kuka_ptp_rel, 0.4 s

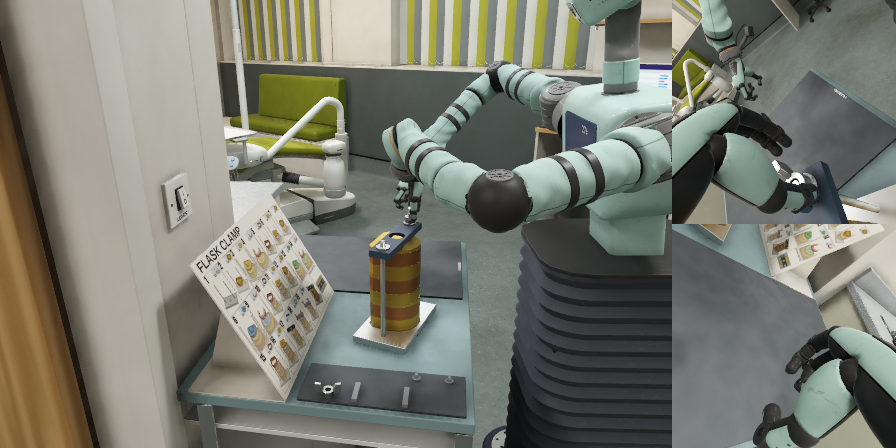R joints 79 94 -106 110 117 -18 -24, 439 -360 881, 0 0 -100, 77 64 0, 21, tips 13 16 91, 14 63 91, 6 36 63. L joints 76 45 -58 101 123 -78 -10, 441 19 1003, 0 0 -100, 13 99 0, 43, tips 15 -14 104, 18 -69 105, 4 -70 105. Torso joints 258. Base. Camera 500 1138 1396, 10 -93 -35, -100 -9 -4

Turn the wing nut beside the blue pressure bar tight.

R: PTP_REL {A1 -0.06, A2 0.14, A3 0.03, A4 0.12, A5 0.03, A6 0.06, A7 -0.13}
R: GRIP(21.8)
L: PTP_REL {A1 2.51, A2 -5.62, A3 -0.80, A4 -8.03, A5 0.16, A6 -0.96, A7 -1.79}
L: GRIP(49.7)
L: SET_thumb({thumb_x -1.9, thumb_y 3.3, thumb_z 0.1})
